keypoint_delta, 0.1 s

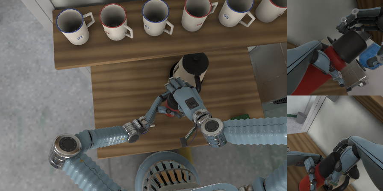R 123 857 174, 0 100 0, -44 0 90, 102, tips 16 30 126, 25 148 128, 7 148 127, -11 149 123, -28 152 106. L 152 948 171, 98 2 -20, -20 0 -98, 63, tips 17 -39 129, 25 -119 128, 6 -119 128, -11 -124 123, -27 -150 108. Camera 1153, 0 98 22, 100 0 0

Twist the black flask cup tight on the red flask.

R503500502533500516463501477t500500500i500500500m500500500r500500500 L501498512488503489498503455t501486501i499517497m500511498r500505499
